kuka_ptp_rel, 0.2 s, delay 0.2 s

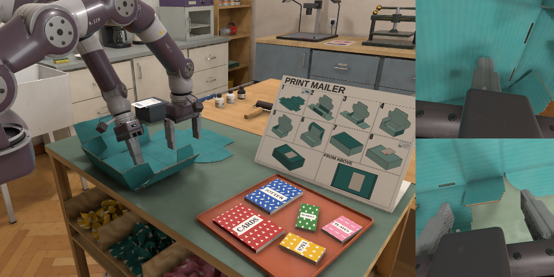R joints -7 63 0 75 0 42 -83, 567 -132 100, 1 0 -100, 100 -1 1, 94. L joints -18 50 30 79 63 27 -41, 453 -36 38, -1 -42 -91, -1 -91 42, 0. Torso joints 765. Base. Camera -44 -846 524, 64 65 -41, 70 -71 -2

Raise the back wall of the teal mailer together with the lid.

R: PTP_REL {A1 -0.02, A2 1.14, A3 0.40, A4 -0.59, A5 -0.01, A6 -0.95, A7 0.03}
L: PTP_REL {A1 0.04, A2 1.14, A3 0.38, A4 -1.15, A5 0.64, A6 -0.15, A7 -0.75}
